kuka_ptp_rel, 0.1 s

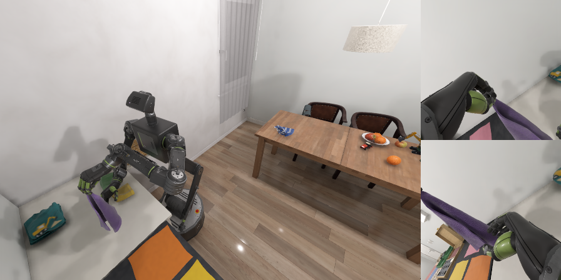R joints 14 31 -50 118 -23 -25 139, 442 29 964, 27 96 -9, 96 -27 0, 28, tips 15 27 124, 21 69 125, 4 71 125, -13 71 122, -28 72 110. L joints 96 46 -71 127 47 -81 68, 496 104 1190, 46 -11 -88, -86 18 -47, 0, tips 15 -47 121, 21 -54 125, 4 -55 125, -12 -50 122, -27 -52 109. Torso joints 438. Base. Camera 559 836 1774, -67 -47 -58, -55 83 -4

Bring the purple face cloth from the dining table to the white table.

R: PTP_REL {A1 -0.01, A2 -0.21, A3 -0.08, A4 -0.01, A5 -0.06, A6 -0.14, A7 -0.12}
R: GRIP(31.5)
R: SET_middle({middle_x 0.0, middle_y -1.6, middle_z 0.0})
